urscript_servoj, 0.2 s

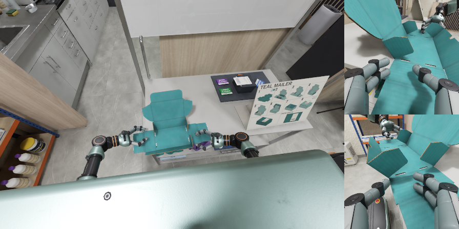R joints -18 24 81 101 -70 -23, 338 -190 23, 26 90 -36, 96 -27 2, 44, tips 0 -31 145, 12 30 147, -12 30 147. L joints -8 14 78 90 -72 -15, 404 128 35, 25 -91 -34, -96 -27 0, 42, tips 0 29 145, 12 -30 146, -12 -29 147. Torso joints 830. Base. Head -7 60. Camera 115 -7 755, 49 -6 -87, -12 -99 0
servoj([-0.3144, 0.4187, 1.4107, 1.7647, -1.2278, -0.4007]) # right
rq_move(167) # right
set_thumb([0.000, -0.031, 0.145]) # right
set_index([0.012, 0.030, 0.147]) # right
set_middle([-0.012, 0.030, 0.147]) # right
servoj([-0.1332, 0.2478, 1.3551, 1.5672, -1.2620, -0.2627]) # left
rq_move(170) # left
set_thumb([0.000, 0.029, 0.145]) # left
set_index([0.012, -0.030, 0.146]) # left
set_middle([-0.012, -0.029, 0.147]) # left
set_torso([0.830])
set_base([0.000, 0.000, 0.0000])
set_head([-0.1212, 1.0521])

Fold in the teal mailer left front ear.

servoj([-0.2989, 0.4070, 1.3838, 1.7381, -1.2366, -0.3817]) # right
rq_move(156) # right
set_thumb([0.000, -0.031, 0.146]) # right
set_index([0.012, 0.030, 0.146]) # right
set_middle([-0.012, 0.042, 0.149]) # right
servoj([-0.3261, 0.2896, 1.5078, 1.6526, -1.1396, -0.2785]) # left
rq_move(162) # left
set_thumb([0.000, 0.031, 0.145]) # left
set_index([0.012, -0.032, 0.146]) # left
set_middle([-0.012, -0.031, 0.147]) # left
set_base([0.000, 0.000, -0.0001])
